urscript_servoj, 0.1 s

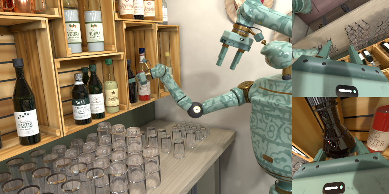R joints 75 13 25 80 145 82 143, 666 -553 416, 86 -45 -23, -47 -88 0, 77. L joints 150 18 -94 72 -90 116 -71, 432 41 527, 29 -25 -92, 95 -2 31, 55. Torso joints 364. Camera 1080 865 630, -34 -92 -21, -93 36 -6
servoj([1.3148, 0.2198, 0.4446, 1.3885, 2.5262, 1.4314, 2.4936]) # right
rq_move(77) # right
servoj([2.6101, 0.3105, -1.6453, 1.2492, -1.5691, 2.0278, -1.2398]) # left
rq_move(126) # left
set_torso([0.364])

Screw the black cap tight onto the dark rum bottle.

servoj([1.3428, 0.2011, 0.4968, 1.3314, 2.5264, 1.3683, 2.4723]) # right
rq_move(98) # right
servoj([2.6111, 0.3156, -1.6441, 1.2562, -1.5682, 2.0278, -1.2375]) # left
